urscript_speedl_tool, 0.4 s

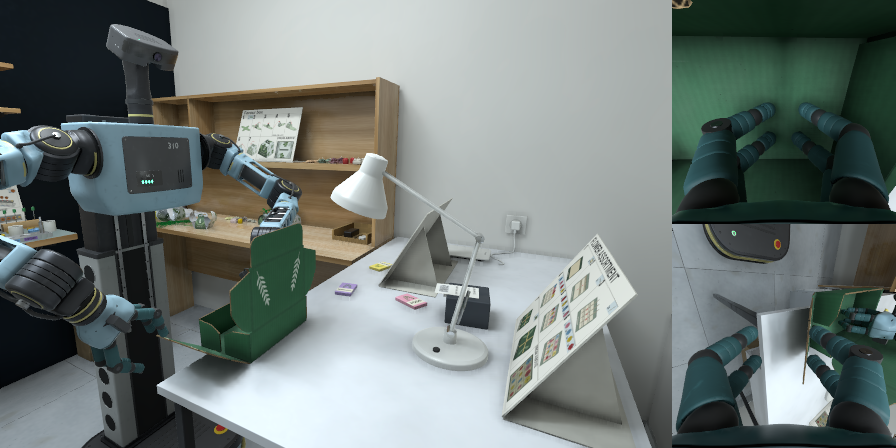R -355 366 617, 27 80 54, 36 -61 71, 53, tips 19 -35 131, 19 34 131, -19 35 131, -19 -34 131. L -170 451 886, 0 100 1, 46 -1 89, 23, tips 19 23 130, 19 -17 129, -19 -17 129, -19 17 129. Base. Camera 1212, 0 21 98, 100 -1 0

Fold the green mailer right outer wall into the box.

speedl(in_tool([0.007, -0.049, 0.068, 0.01, -0.02, 0.01]), a=5) # right
rq_move(135) # right
set_thumb([0.000, 0.000, 0.000]) # right
set_index([0.000, 0.000, 0.000]) # right
set_middle([0.000, 0.000, 0.000]) # right
set_ring([0.000, 0.000, 0.000]) # right
speedl(in_tool([0.000, 0.000, 0.000, 0.00, 0.00, 0.00]), a=5) # left
rq_move(192) # left
set_thumb([0.000, 0.000, 0.000]) # left
set_index([0.000, 0.000, 0.000]) # left
set_middle([0.000, 0.000, 0.000]) # left
set_ring([0.000, 0.000, 0.000]) # left
set_base([0.000, 0.000, 0.000])
